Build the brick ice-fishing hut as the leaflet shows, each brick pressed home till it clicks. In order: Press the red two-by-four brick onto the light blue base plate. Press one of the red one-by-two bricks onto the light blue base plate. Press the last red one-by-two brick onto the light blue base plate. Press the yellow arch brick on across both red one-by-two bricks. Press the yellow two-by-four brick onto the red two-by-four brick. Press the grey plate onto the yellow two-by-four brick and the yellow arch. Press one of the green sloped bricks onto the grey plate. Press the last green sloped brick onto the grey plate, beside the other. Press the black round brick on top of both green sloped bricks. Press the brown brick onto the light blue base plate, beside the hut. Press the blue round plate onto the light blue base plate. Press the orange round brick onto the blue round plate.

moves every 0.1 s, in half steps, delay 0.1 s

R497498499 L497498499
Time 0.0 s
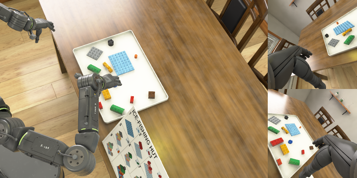C561 R483843443500600500569500572080t513490603i518589604m503590605r489590602l476588586e464806351 L407853519500600500431500428081t513510603i518411604m503410605r489410602l476412586e321794528

R497496499 L497496499
R497488499e501488502 L497488499e502490499
R497474499e501474502 L497476499e503476501
R497460499e501460502 L497460499e503462501
R497448499e501450502 L497448499e503450501
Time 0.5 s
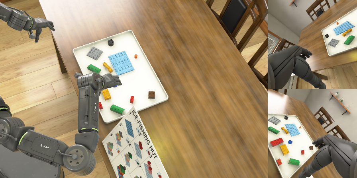C561 R483842443500600500569500572080t513490603i518589604m503590605r489590602l476588586e464805351 L407851519500600500431500428081t513510603i518411604m503410605r489410602l476412586e321792528

R497436499e502442504 L497436499e500442500
R497428499e502436504 L497428499e499438498
R497430499e502438504 L497432499e499438498
R497436499e501440502 L497438499e502442499
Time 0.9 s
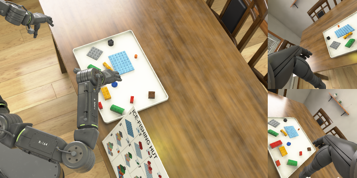C561 R483832443500600500569500572080t513490603i518589604m503590605r489590602l476588586e464796351 L407842519500600500431500428081t513510603i518411604m503410605r489410602l476412586e321783528

R497440499e501442502 L498442501e502444499
R498444501e501444502 L498444501e503446501
R497444499e501444502 L497444499e503444501
R497440499e501440502 L497440499e503442501
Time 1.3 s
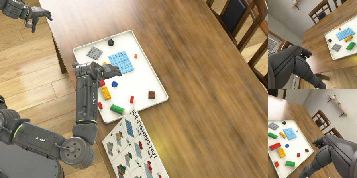C561 R483822443500600500569500572080t513490603i518589604m503590605r489590602l476588586e464787351 L407832519500600500431500428081t513510603i518411604m503410605r489410602l476412586e321774528

R497440499e501438502 L497440499e502440499
R497440499e501440502 L497440499e502442499
R497442499e501442502 L497442499e502444499
R497444499e501444502 L497444499e503446501
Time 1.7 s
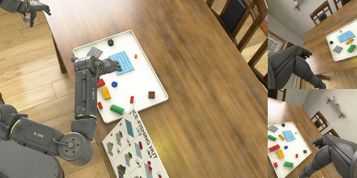C561 R483813443500600500569500572080t513490603i518589604m503590605r489590602l476588586e464777351 L407822519500600500431500428081t513510603i518411604m503410605r489410602l476412586e321764528

R497442499e501442502 L497442499e503444501
R497440499e501442502 L497442499e503444501
R497440499e501442502 L497442499e503444501
R497444499e501442502 L497446499e503444501
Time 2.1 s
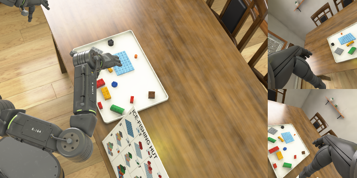C561 R483804443500600500569500572080t513490603i518589604m503590605r489590602l476588586e464768351 L407813519500600500431500428081t513510603i518411604m503410605r489410602l476412586e321755528

R497452499e501444502 L497452499e504446503
R497464499e501456502 L497464499e505458502
R497478499e501472502 L497478499
hold
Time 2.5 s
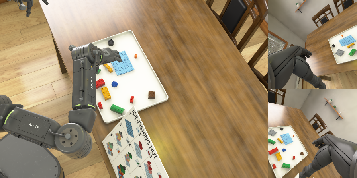C561 R483796443500600500569500572080t513490603i518589604m503590605r489590602l476588586e464759351 L407805519500600500431500428081t513510603i518411604m503410605r489410602l476412586e321746528

hold
hold
hold
hold
B499495494
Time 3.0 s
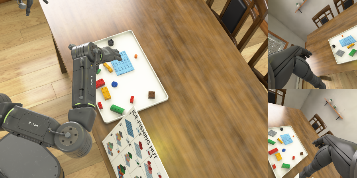C561 R483795443500600500569500572080t513490603i518589604m503590605r489590602l476588586e464758350 L407804519500600500431500428081t513510603i518411604m503410605r489410602l476412586e321745528

B497486481
B494474465
B491464450
B489456440
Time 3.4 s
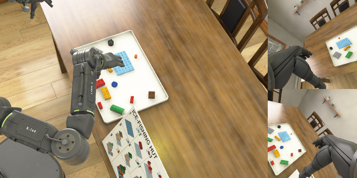C561 R487794433500600499573500568080t513490603i518589604m503590605r489590602l476588586e464758339 L416805512500600499427500432081t513510603i518411604m503410605r489410602l476412586e331745524

B487452433
B487450431
B487451432
B488455437
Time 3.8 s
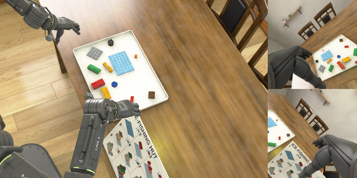C561 R501795383499600501585500552080t513490603i518589604m503590605r489590602l476588586e459758298 L447804475500600500415500447081t513510603i518411604m503410605r489410602l476412586e365745506

B490462446
B493470459
B495481474
B498492489
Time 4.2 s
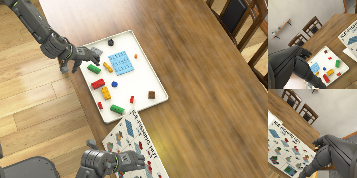C561 R504795342500600501593500537080t513490603i518589604m503590605r489590602l476588586e448757266 L465804441500600501407500462081t513510603i518411604m503410605r489410602l476412586e389745487

hold
hold
hold
hold
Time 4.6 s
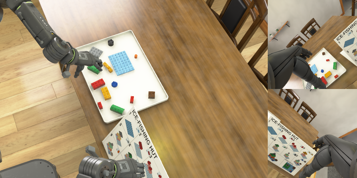C561 R503795339500600500593500536080t513490603i518589604m503590605r489590602l476588586e447757263 L467804440500600500407500464081t513510603i518411604m503410605r489410602l476412586e392745484

L499496489
hold
hold
hold
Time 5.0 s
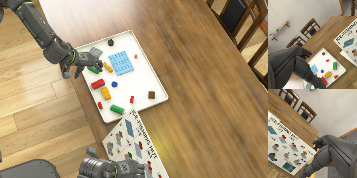C561 R504795338500600501593500536080t513490603i518589604m503590605r489590602l476588586e447758262 L467804438500600500407500464081t513510603i518411604m503410605r489410602l476412586e393745484

hold
Li499500500m500506500r500501500
Li498500500m500528495r500517501l501507503
Li496500500m501547477r501544489l503531505
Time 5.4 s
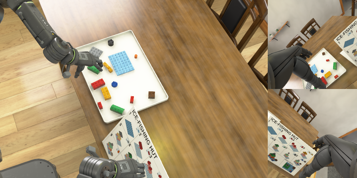C561 R504795338500600500593500536080t513490603i518589604m503590605r489590602l476588586e447758262 L467804439500600500407500464081t513510603i518411604m503412605r489410602l476412586e393745484

Li496500500m502543464r502553464l506551489
Lm503524467r502537457l505546464
Lr501513468l505522461
Lm500502493l501503476
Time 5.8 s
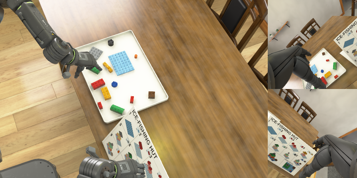C561 R504795338500600500593500536080t513490603i518589604m503590605r489590602l476588586e447758262 L467804438500600500407500464061t513510603i513412604m505462572r491466571l482464576e393745484

Lm500500495r500500497l499498493
Lr500500498l500500498
B504501500
Lr500499497l500500498 B511502500
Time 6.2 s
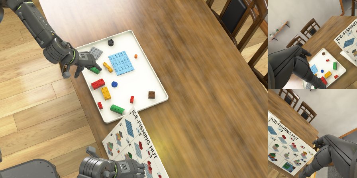C561 R504795338500600500593500536080t513490603i518589604m503590605r489590602l476588586e447758262 L467804438500600500407500464060t513511603i513412604m505463563r491467558l482467552e393745484

Lr500500499l500500499 B519504500
Lr500500499 B527505500
B534506500
B540508500
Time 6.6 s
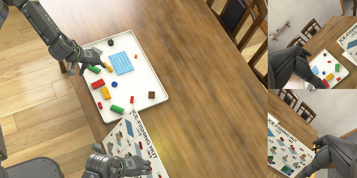C561 R510795342500600501593500536080t513490603i518589604m503590605r489590602l476588586e453757267 L473804442500600500407500464061t513511603i513412604m505463563r491467556l482467550e399745488

B545509500
B549510500
B552510500
B555510500
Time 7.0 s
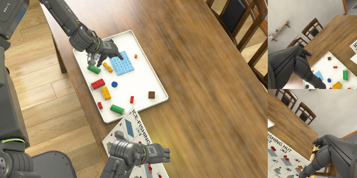C561 R527795353500600500593500536080t513490603i518589604m503590605r489590602l476588586e470757277 L490804453500600500407500464061t513511603i513412604m505463563r491467556l482467550e416745498

B556511500
B555511500
B553510500
B551510500
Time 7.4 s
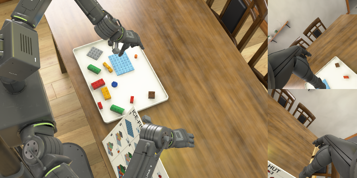C561 R548795366500600500593500536080t513490603i518589604m503590605r489590602l476588586e491758290 L512804466500600500407500464061t513511603i513412604m505463563r491467556l482467550e437745511

B547510500
B543508499
B537507500
B531506500
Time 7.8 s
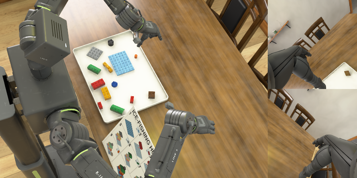C561 R566795377500600500593500536080t513490603i518589604m503590605r489590602l476588586e509758301 L529804478500600500407500464061t513511603i513412604m505463563r491467556l482467550e455745523

B523505500
B516503500
B508501500
hold
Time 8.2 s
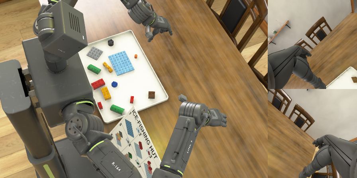C561 R576795383500600500593500536080t513490603i518589604m503590605r489590602l476588586e518758307 L539804484500600500407500464061t513511603i513412604m505463563r491467556l482467550e464745529

hold
hold
hold
hold
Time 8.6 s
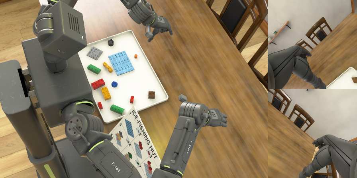C561 R575795383500600501593500536080t513490603i518589604m503590605r489590602l476588586e518758307 L539804483500600500407500464061t513511603i513412604m505463563r491467556l482467550e465745529

hold
hold
hold
L488506499500504500500t500497501i500503501
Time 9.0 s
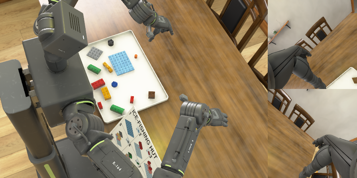C561 R576795383500600500593500536080t513490603i518589604m503590605r489590602l476588586e519758307 L539804484500600500407500464061t513511603i513412604m505463563r491467556l482467550e465745529

L482518500500510500500t500491501i500509501
L466540499500520500500t500489501i500512501
L451558499500530500500t500488500i500510500
L435574498500538500500t500489500
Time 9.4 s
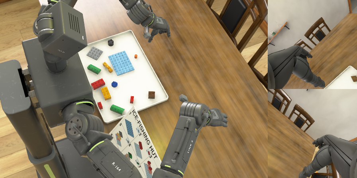C561 R576795383500600500593500536080t513490603i518589604m503590605r489590602l476588586e519758307 L537807483500600500405500468048t513503605i513421607m505463563r491467556l482467550e463747530

L424584499500542500500t500494500i500506499
L419588497500546500500t500494500i500503500e434554534
L418592495500546500500t500496500i500504500e432554530
L420592494498548501500r500499499e432564524
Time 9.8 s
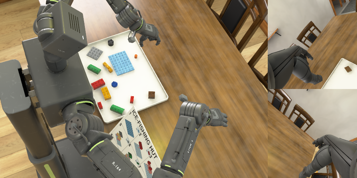C561 R576795383500600500593500536080t513490603i518589604m503590605r489590602l476588586e519758307 L526820483500600501400500490034t513493605i513430606m505463563r491467556l482467550e454755536

L420592494498548501500t500493499i500508499m500500498r500500498l500500498e426566522
L420592494498548501500t500499500i500501500m500501500r500499500l501500500e425568518
L419592497500546500500e427562510
L419592497500546500500m500500501r500500501l500500501e427562504
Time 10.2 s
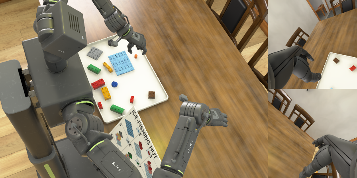C561 R576795383500600500593500536080t513490603i518589604m503590605r489590602l476588586e519758307 L514835483500600500401500517026t513487604i513435605m505463562r492466555l482467549e443766540

L419592497500546500500e434552501
L420592496500548500500e442544499
L420592496500548500500e452536496
L420592496500548500500e464532495
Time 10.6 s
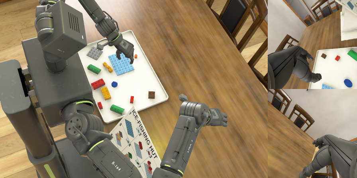C561 R576795383500600500593500536080t513490603i518589604m503590605r489590602l476588586e519757307 L501850482500600501409500542029t513489605i513432606m505463563r492466556l482467550e432775541

L419592497500546500500e472530493
L419592497500546500500e480528494
L419592497500546500500e490530494
L420592496500548500500e505528496
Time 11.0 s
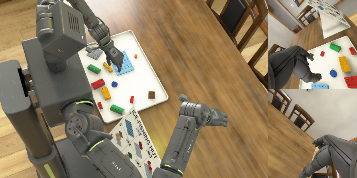C561 R576795383500600500593500536080t513490603i518589604m503590605r489590602l476588586e519757307 L488865482500600501424500565029t513489605i513432606m505463563r492466556l482467550e426780540

L420594496500546500500e510528497
L424590494500540500500e513532496
L429584496500530500500e514536493
L445568495500520500500e511530495
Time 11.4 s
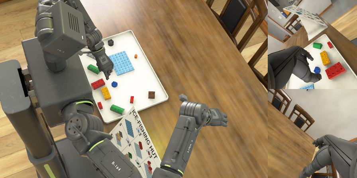C561 R576795383500600500593500536080t513490603i518589604m503590605r489590602l476588586e519758307 L476880482500600500442500582029t513489605i513432606m505463563r492466556l482467550e427785539

L463550496e509524496
L479528497
hold
L496504500
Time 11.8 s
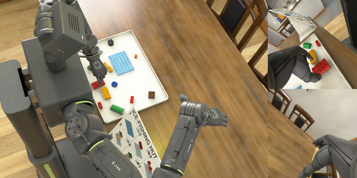C561 R576795383500600500593500536080t513490603i518589604m503590605r489590602l476588586e519757307 L469890481500600500449500586029t513489605i513432606m505463563r492466556l482467550e428789538

hold
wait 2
L500506500
L502512499
L502522499499500498500
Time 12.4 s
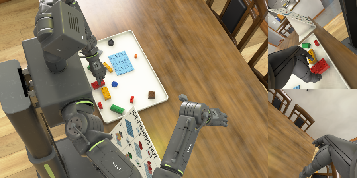C561 R576795383500600500593500536080t513490603i518589604m503590605r489590602l476588586e519757307 L468891481500600500450500586029t513489605i513432606m505463563r492466556l482467550e428789538

L502528499
L500528500
L498522501
L495514504
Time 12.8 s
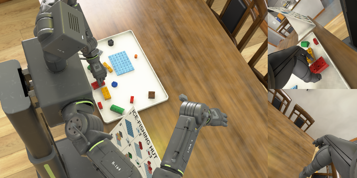C561 R576795383500600500593500536080t513490603i518589604m503590605r489590602l476588586e519757307 L469895481500600500450500586029t513489605i513432606m505463563r492466556l482467550e431792538

L491506509
L491502513
L490500516
L490500516
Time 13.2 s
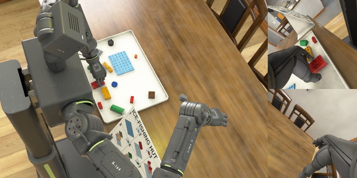C561 R576795383500600500593500536080t513490603i518589604m503590605r489590602l476588586e519757307 L468896483500600500450501586029t513489605i513432606m505463563r492466556l482467550e433792538

L489498514
L492496511
L495494504
L499490498
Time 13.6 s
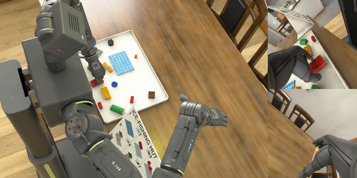C561 R576795383500600500593500536080t513490603i518589604m503590605r489590602l476588586e519757307 L467896485501600500450501586029t513489605i513432606m505463563r492466556l482467550e436789538

L500488496
L502488495
hold
hold
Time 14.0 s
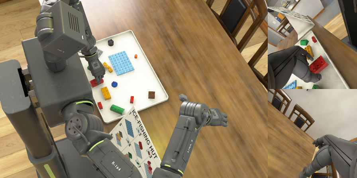C561 R576795383500600500593500536080t513490603i518589604m503590605r489590602l476588586e519757307 L467895485501600500450500586029t513489605i513432606m505463563r492466556l482467550e435788539

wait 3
L497500499
L496500497
hold
hold
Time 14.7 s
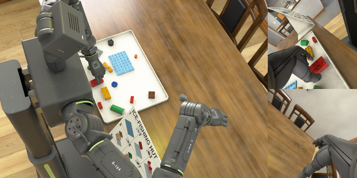C561 R576795383500600500593500536080t513490603i518589604m503590605r489590602l476588586e519757307 L467894485500600500450500586029t513489605i513432606m505463563r492466556l482467550e434788539

hold
hold
L500506496500498500500
L503514492
L501518493
